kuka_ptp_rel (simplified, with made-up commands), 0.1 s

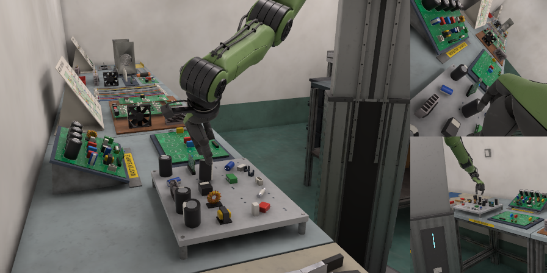R joints 35 26 38 -111 124, 411 -449 101, -12 20 -97, -87 -49 1, 27, tips 15 18 125, 15 76 125, 6 43 74, -10 40 66. Torso joints 899. Base. Camera 1171 -283 414, -92 -20 -33, -20 98 -2

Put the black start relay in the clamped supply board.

PTP_REL {A1 -0.02, A2 0.05, A3 0.16, A4 -0.16, A5 -0.05}
SET_torso({t1 -5.9})
